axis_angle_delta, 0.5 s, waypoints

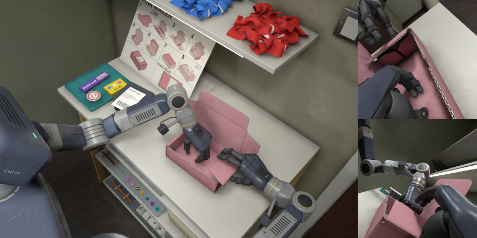R 551 -143 89, -3 79 -62, -3 62 79, 78, tips 15 -1 124, 23 91 125, 6 92 125, -10 40 66, -21 39 60. L 544 -8 20, -1 11 -99, -16 98 11, 26, tips 16 -26 125, 23 -68 125, 6 -67 126, -10 -40 66, -21 -39 59. Base. Camera 47 -382 925, 48 44 -76, 71 -70 4

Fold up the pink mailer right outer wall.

right position: 0.0 1.1 0.1; rotation: 0.50 0.86 -0.04 0.1; gripper: 6.1; thumb: 0.0 0.8 0.0; middle: 0.0 -0.1 0.0; ring: 0.0 0.0 0.1; little: 0.0 0.0 0.1
left position: -0.1 0.3 -1.4; rotation: 0.93 0.35 0.07 1.7; gripper: 3.3; thumb: 0.0 0.0 0.0; index: 0.2 -1.0 0.3; middle: 0.1 -0.3 0.1; ring: 0.0 0.0 0.0; little: 0.0 0.0 0.0
base: 0.0 0.0 0.0
